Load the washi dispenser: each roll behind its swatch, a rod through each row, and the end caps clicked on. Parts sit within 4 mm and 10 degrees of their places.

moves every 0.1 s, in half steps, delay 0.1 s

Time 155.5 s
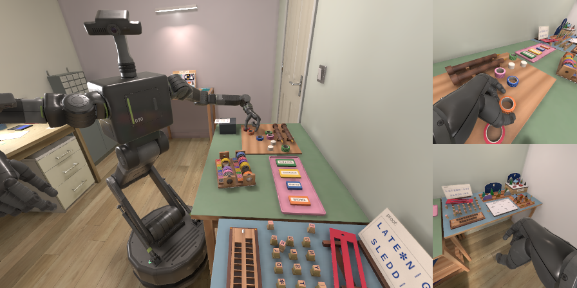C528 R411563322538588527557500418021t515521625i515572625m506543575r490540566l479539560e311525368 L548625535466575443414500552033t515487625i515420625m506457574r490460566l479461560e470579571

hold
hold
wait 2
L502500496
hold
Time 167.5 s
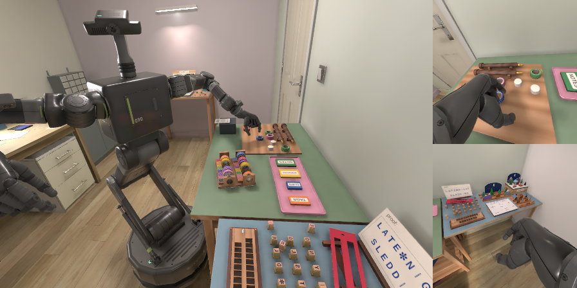C528 R411563322539588527557500418021t515521625i515572625m506543575r490540566l479539560e310525368 L548614502522590463410505457034t515487624i515420626m506457574r490460566l479461559e478552576

L542532556466492488500e445534511
L532548544474494493500e464540504
L519556523483496496500
L510554508
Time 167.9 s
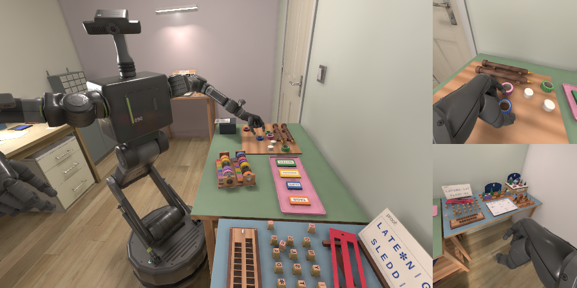C528 R411563322539588527557500418021t515521625i515572625m506543575r490540566l479539560e310524368 L557619513531577445412501452034t515487624i515420626m506457574r490460566l479461559e467557579

L506540501
L502524499
hold
hold
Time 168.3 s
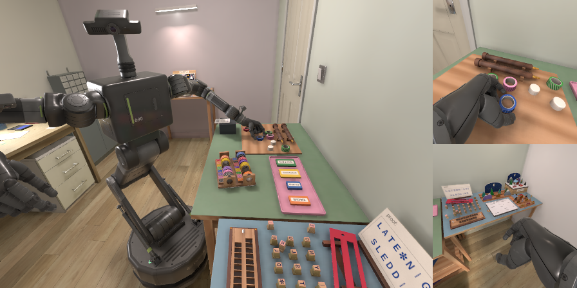C528 R411563322538588527557500418021t515521625i515572625m506543575r490540566l479539560e311525368 L558628514532575443413500451034t515487624i515420626m506457574r490460566l479461559e467563577

hold
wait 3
L502500496
hold
hold
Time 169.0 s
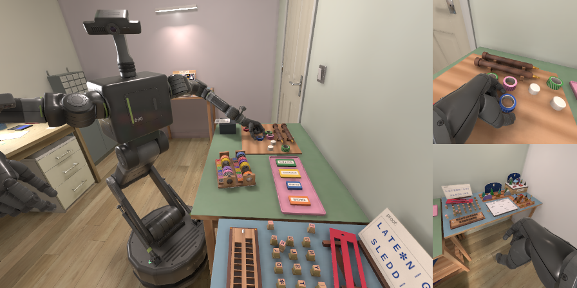C528 R411563322538588527557500418021t515521625i515572625m506543575r490540566l479539560e310525368 L558629514532576443413500451034t515487624i515420626m506457574r490460566l479461559e467563577

hold
Lt501495500i500505500
hold
Lt500495500i500505500
Lt500496500i500506500
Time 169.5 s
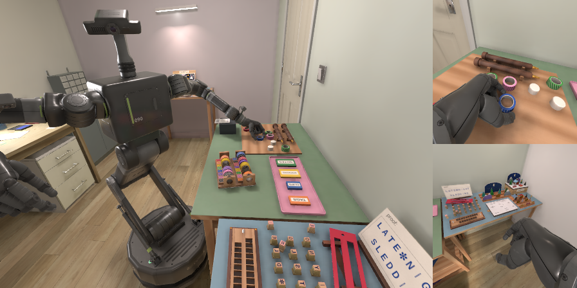C528 R411563322538588527557500418021t515521625i515572625m506543575r490540566l479539560e310525368 L558629514532576443413500451029t515484624i515423626m506457574r490460566l479461559e467563577

Lt500496500i500506500
Lt500501500i500501500
Lt500495499i500506499
Lt501488498i502511497m500500497r500500497l500500498
Lt501483497i502516496
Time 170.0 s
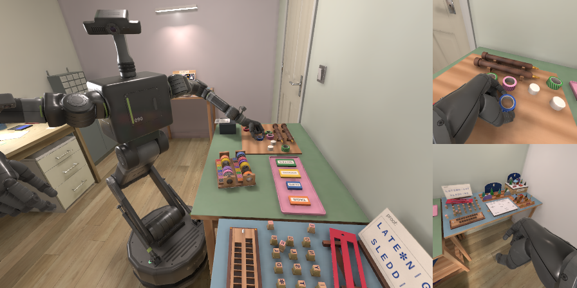C528 R411563322538588527557500418021t515521625i515572625m506543575r490540566l479539560e311525368 L558629514532576443413500451025t515482624i515427626m506457574r490460566l479461559e467563577

Lm500500497r500500497l501500497
Lt501483497i501515497m500500497r500500497
Lm500500497l501499497
L502490499m500500497r500500497
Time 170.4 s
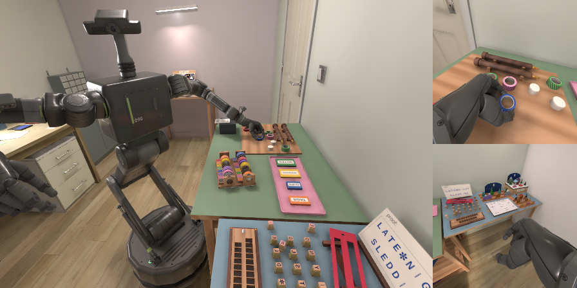C528 R411563322538588527557500418021t515521625i515572625m506543575r490540566l479539560e311525368 L558629514532576443413500451024t515481624i515428625m507457570r491460562l479461556e467563577

L501474497
L495454489503500501500m500500497r499500497l500500498
L488432477508502502500
L474430455518506505500
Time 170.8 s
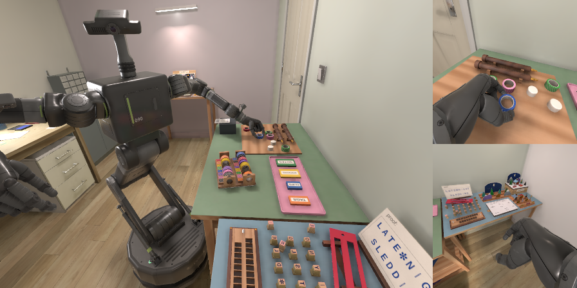C528 R411563322538588527557500418021t515521625i515572625m506543575r490540566l479539560e311525368 L558624513532576443413500451023t515481624i515428625m507456567r490460559l479460554e467560578

L461448430529508508500m500499498r500499498l500499498
L454470416535510511500
L455482413535510511500
L453486414536512513500m500499499r500498499l500499499
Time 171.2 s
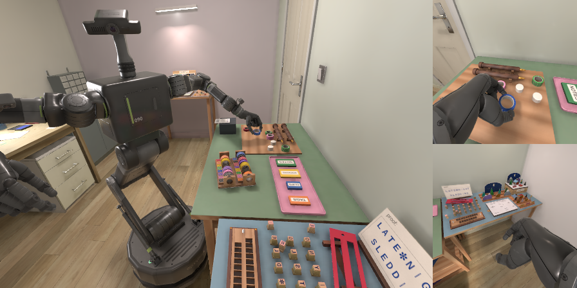C528 R411563322538588527557500418021t515521625i515572625m506543575r490540566l479539560e311525368 L549613500524588459410504457024t515481624i515428625m507456564r490459557l479459551e481551574

L453488414536510513500
L454490416538510512500
L455490417537510510500
L455490417536510513500
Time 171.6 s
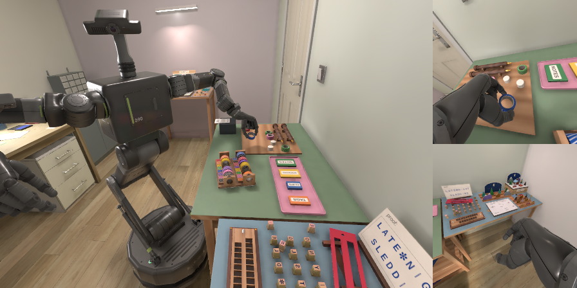C528 R411563322538588527557500418021t515521625i515572625m506543575r490540566l479539560e310525368 L539611483515597481407507465024t515481624i515428625m507455563r490458556l478458551e506545556

L455490417536510513500
L454490416536512513500
L454490416537512510500
L454490416537510510500e550472336
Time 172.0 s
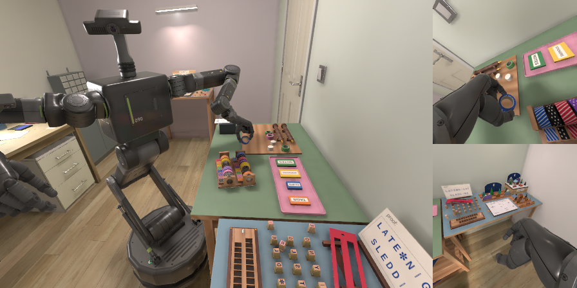C528 R411563322538588527557500418021t515521625i515572625m506543575r490540566l479539560e310524368 L530609469507600502404508473024t515481624i515428625m507455563r490458556l478458551e521540534

L452490417536510513500e529464333
L452490417536510513500e507448328
Re500498500 L451490415536512513500e487440329
L451492415535510511500e468444333
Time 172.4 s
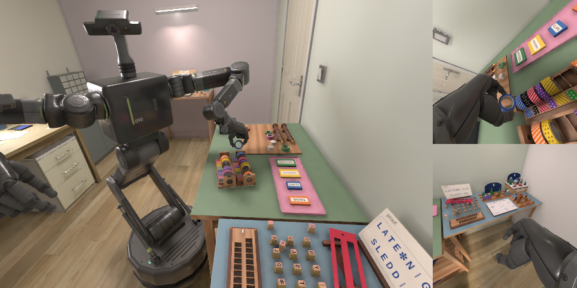C528 R411564322538588527557500418021t515521625i515572625m506543575r490540566l479539560e311526368 L519607451500595531402506483024t515481624i515428625m507455563r490458556l478458551e527530491

L451490415535510511500e452456348
L451504422534510512500e445474360
L458516430530510510500e446502380
L471530450520506506500e462520417
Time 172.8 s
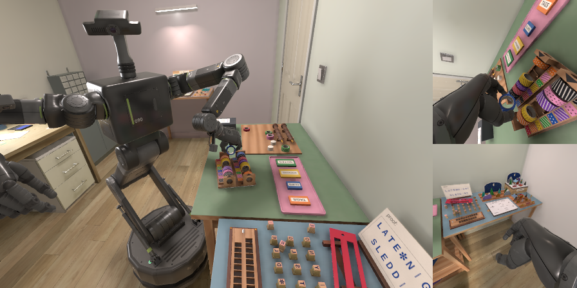C528 R411564322538588527557500418021t515521625i515572625m506543575r490540566l479539560e310525368 L510606437497586551401502490024t515481624i515428625m507455563r490458556l478458551e519524468

L484538475
L497528495
hold
hold
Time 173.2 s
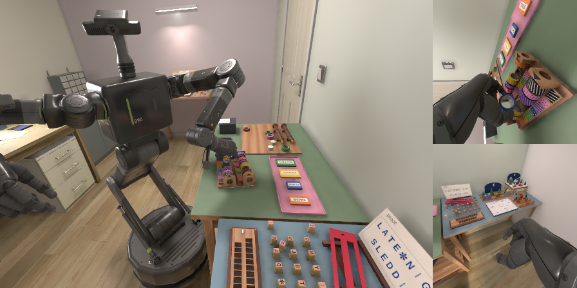C528 R411564322538588527557500418021t515521625i515572625m506543575r490540566l479539560e310525368 L505612430496581559400500492024t515481624i515428625m507455563r490458556l478458551e514528456

L501500502
hold
hold
L501498502
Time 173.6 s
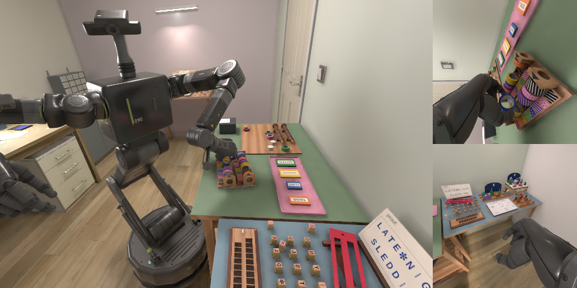C528 R411564322538588527557500418021t515521625i515572625m506543575r490540566l479539560e310525368 L505613430496581559400500492024t515481624i515428625m507455563r490458556l478458551e514529456

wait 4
L500498504
hold
hold
hold
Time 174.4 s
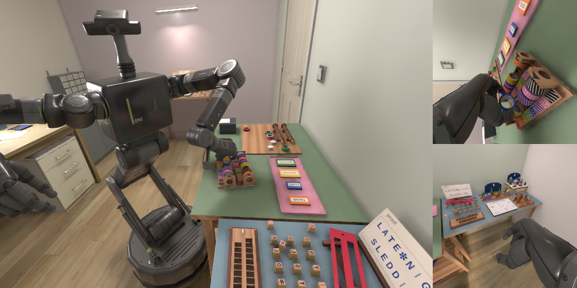C528 R411564322538588527557500418021t515521625i515572625m506543575r490540566l479539560e310525368 L505613430496581559400500492024t515481624i515428625m507455563r490458556l478458551e515529457

L498510501
L498520501
L500530500501502502500
L503530501
L503532501500500500500
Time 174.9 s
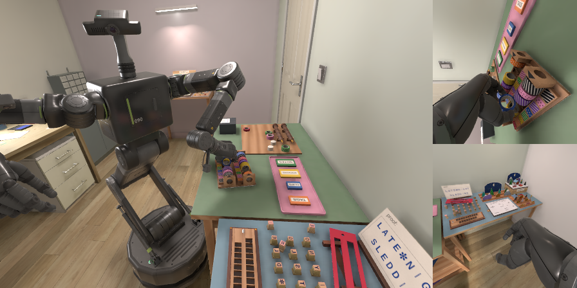C528 R411564322538588527557500418021t515521625i515572625m506543575r490540566l479539560e310525368 L505616430496581559400500493024t515481624i515428625m507455563r490458556l478458551e514531456

L500526500
L500518500
L501510502
L500504504
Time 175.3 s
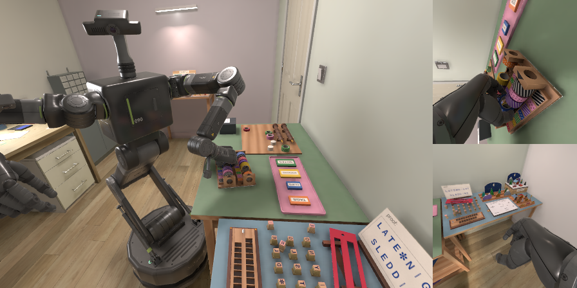C528 R411564322538588527557500418021t515521625i515572625m506543575r490540566l479539560e310525368 L505622430496581559400500493024t515481624i515428625m507455563r490458556l478458551e514536454

L500502507503500501500
L499502503513500501500
L501506497524500501500
L502508492533500503500
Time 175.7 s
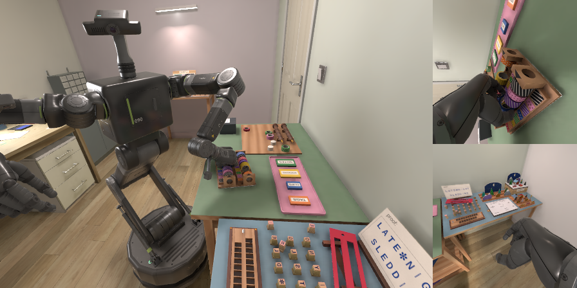C528 R411564322538588527557500418021t515521625i515572625m506543575r490540566l479539560e310525368 L505623431496579562400500493024t515481624i515428625m507455563r490458556l478458551e514536453

L502510492535500504500
L501508494523500502500t500484497r499499500
L500506500
L501506502497500499500
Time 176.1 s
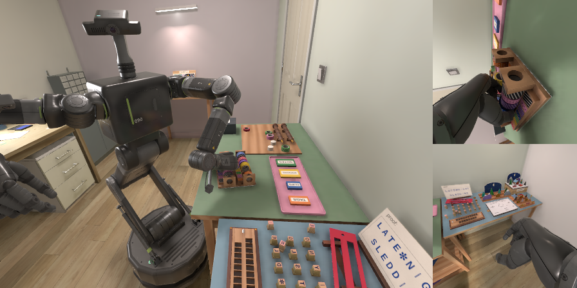C528 R411564322538588527557500418021t515521625i515572625m506543575r490540566l479539560e310525368 L505624429494564577400500493024t515481624i515428625m507455563r490457556l478458551e508543446

L501506502494500499500
L501504502
hold
hold
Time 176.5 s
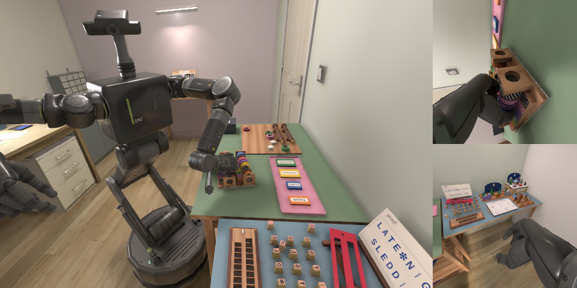C528 R411564322538588527557500418021t515521625i515572625m506543575r490540566l479539560e310525368 L505625429494565576400500493024t514481624i515428625m507455563r490457556l478458551e509543446

hold
Lt500492499i501508499
Lt501500500i500501500
Lt500501500i500499500
Lt500502500i500499500
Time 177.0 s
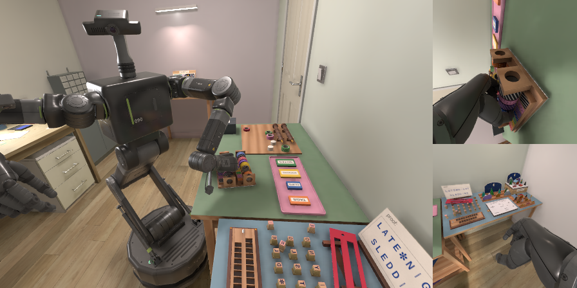C528 R411564322538588527557500418021t515521625i515572625m506543575r490540566l479539560e310525368 L505625429494565576400500493025t514481624i515427626m507455563r490457556l478458551e509543446

Lt500502500i500498500
Lt500503500i500498500
Lt500505500i500493500m500501504r500502503l500501503
Lt501503500i501494500m500500506r501503504
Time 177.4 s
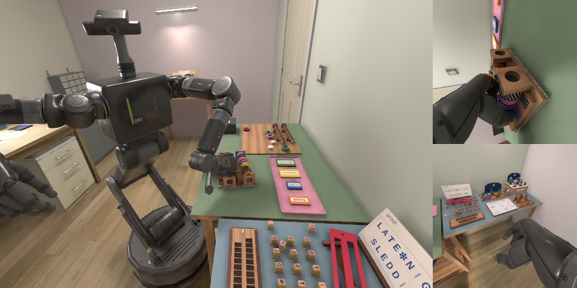C528 R411564322538588527557500418021t515521625i515572625m506543575r490540566l479539560e310525368 L505625429494565576400500493029t514484624i514425626m507455563r490457556l478458551e509543446

Lm500500506r500502506l501502506
Li500499500m500500506l501501503
Lm500501505l500500502
Lr500500502l500500502
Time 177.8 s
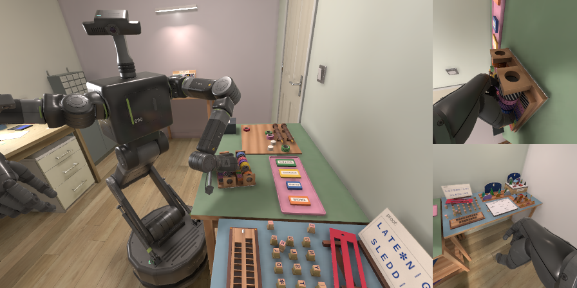C528 R411564322538588527557500418021t515521625i515572625m506543575r490540566l479539560e310525368 L505625429494565576400500493035t515487624i515419626m507455570r490460562l479460556e509543446

L501490502m500501502r500500502
L501476502r500500502e500480500
L505454508497500499500r500500502l500500502e507458512
L514430522493498497500r500500502e520440532
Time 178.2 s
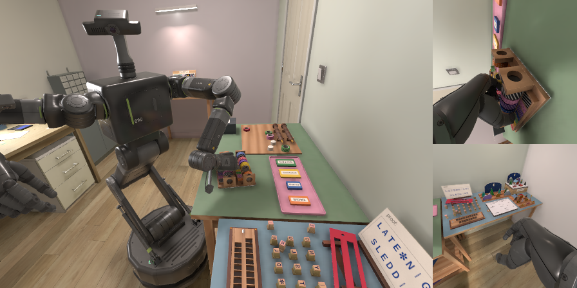C528 R411564322538588527557500418021t515521625i515572625m506543575r490540566l479539560e310525368 L505623429494565575400500493034t515487624i515419626m507457574r490460564l478460558e509542447

L528428544484494493500l501500501e535432559
L544452569475490490500e545442583
L556476585470488486500e551454603
L559490590467488485500e548466609
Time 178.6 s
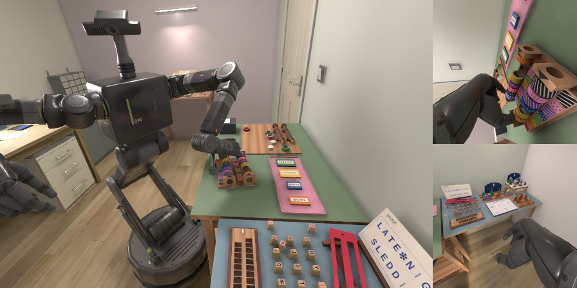C528 R411563322539588527557500418021t515521625i515572625m506543575r490540566l479539560e310525368 L512611439495575566401504488034t515487624i515419626m507457574r490460566l479460559e518527464

L557498587467488485500e537474611
L553500585467486485500
L553500585467486485500
L552498583467488485500e519506639
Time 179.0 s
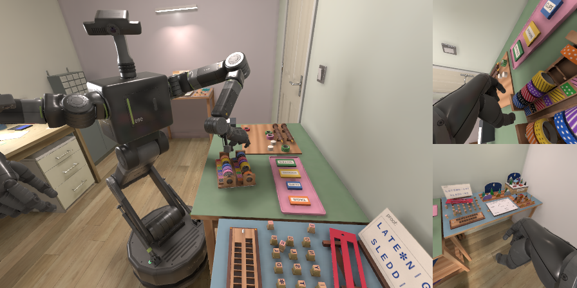C528 R411564322538588527557500418021t515521625i515572625m506543575r490540566l479539560e310525368 L524612456499589546403511477034t515487624i515419626m507457574r490460566l479460559e525523488

L553500585467488485500e510524652
L552502583467488485500e499546664
L552504583467488485500e482562670
Re500502500 L551504581467486485500e461568671
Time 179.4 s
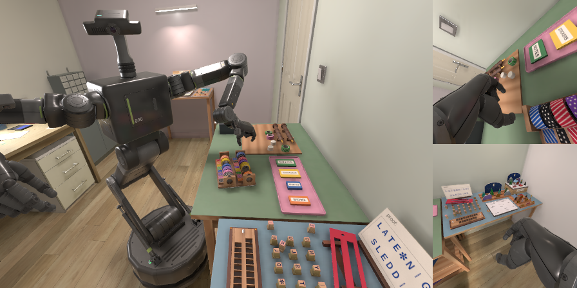C528 R411563322539588527557500418021t515521625i515572625m506543575r490540566l479539560e310525368 L533612470504596527406513467034t515487624i515419626m507457574r490460566l479460559e526527512

L551502581466486484500e440568663
L552502583466486484500e422562653
L549502582466488484500e409554633
L552504583466488484500
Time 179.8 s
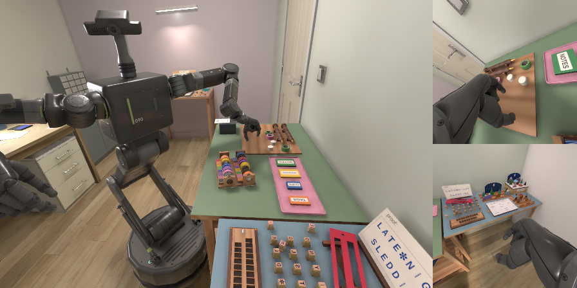C528 R411563322539588527557500418021t515521625i515572625m506543575r490540566l479539560e310525368 L545613487514599502412513454034t515487624i515419626m507457574r490460566l479460559e510543552

L551502581468488483500
L552504583469486484500e406522580
L552504583467486485500e413514564
L555506584467486485500e417510552
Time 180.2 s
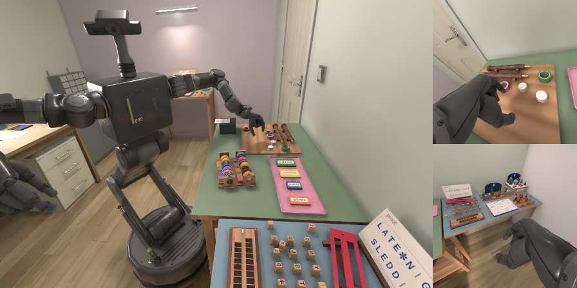C528 R411563322539588527557500418021t515521625i515572625m506543575r490540566l479539560e310525368 L556613503526595481418511444034t515487624i515419626m507457574r490460566l479460559e491548569

L555506584466488484500e422512542
L558504584466488484500e431514534
L554512582467488485500e448516523
Re500500500 L551526577470488486500e464520513
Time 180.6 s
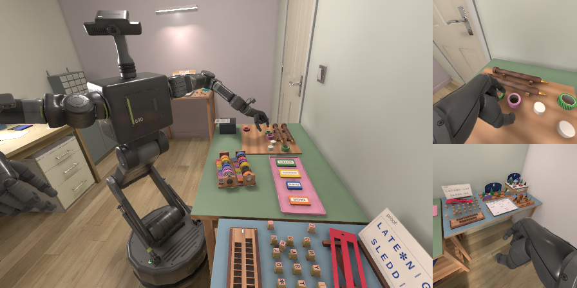C528 R411563322539588527557500418021t515521625i515572625m506543575r490540566l479539560e311525368 L566614518536586465423506436034t515487624i515419626m507457574r490460566l479460559e480550575

L541542562476490489500e483520503
L526554538486494492500e500524496
L513556518493498497500
L507546503
